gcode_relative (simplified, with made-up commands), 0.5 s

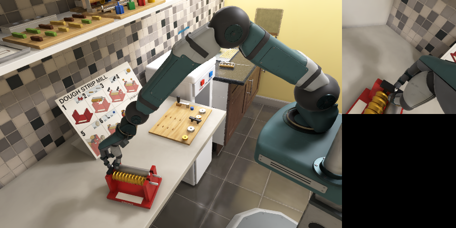R 510 481 975, -14 19 -97, 90 44 -4, 5, tips 15 33 124, 16 62 126, 7 44 63. Base. Camera -51 699 1585, 59 -55 -59, -72 -69 -8

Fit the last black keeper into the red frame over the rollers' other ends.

G91 G1 X-0.2 Y0.0 Z-0.4 A0.0 B0.0 C0.0 S21.5
M100 (thumb) -0.1 -9.8 0.0
M100 (index) -0.1 8.9 -0.4
M100 (middle) 0.1 -0.6 10.5
